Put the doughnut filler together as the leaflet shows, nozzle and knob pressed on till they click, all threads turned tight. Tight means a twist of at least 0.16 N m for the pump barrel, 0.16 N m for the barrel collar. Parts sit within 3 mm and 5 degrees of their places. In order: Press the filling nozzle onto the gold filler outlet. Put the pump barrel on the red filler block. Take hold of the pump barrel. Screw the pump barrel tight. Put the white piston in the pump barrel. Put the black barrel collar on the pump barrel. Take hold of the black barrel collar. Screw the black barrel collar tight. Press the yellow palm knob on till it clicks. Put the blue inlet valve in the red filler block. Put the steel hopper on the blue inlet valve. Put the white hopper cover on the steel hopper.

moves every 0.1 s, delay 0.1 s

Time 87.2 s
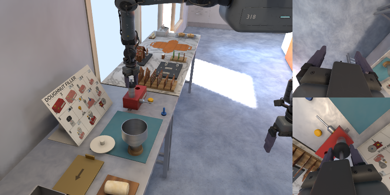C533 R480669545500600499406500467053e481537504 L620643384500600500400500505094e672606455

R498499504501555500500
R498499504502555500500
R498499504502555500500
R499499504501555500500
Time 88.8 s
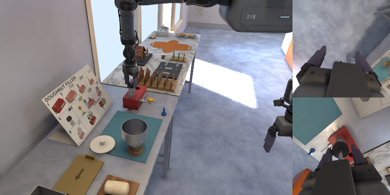C533 R479669546500600500414500551062e481537504 L620643385500600500400500505094e672606455

R500500500500445500500
R500500500500445500500
R500500500500445500500
R500500500500445500500
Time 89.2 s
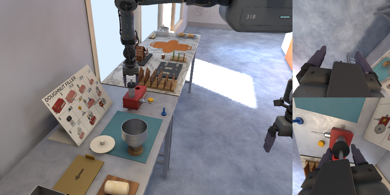C533 R479669546500600500404500471062e481537504 L620643385500600500400500505094e672606455

R500500500500445500500
R500500500500446500500
R500500500500446500500
R500500500500445500500
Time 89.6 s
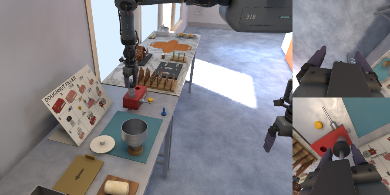C533 R479669546500600501457501410062e481537504 L620643385500600500400500505094e672606455

R500500500500445500500
R500500500500445500500
R500500499500445500500
R500500499500445500500
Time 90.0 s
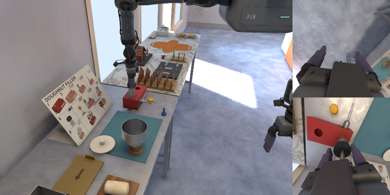C533 R479669546500600501538501408062e481537503 L620643385500600500400500505094e672606455

R500500500500445499500
R500500501500445499500
R500500501500445500500
R500500500500445500500
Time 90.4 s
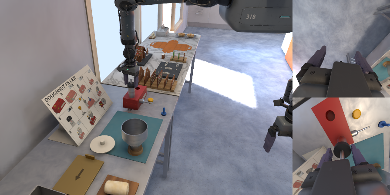C533 R479669546500600501594500467062e481537503 L620643385500600500400500505094e672606455

R500500500500445500500
R500500500500445500500
R500500500500445499500
R500500500500445499500
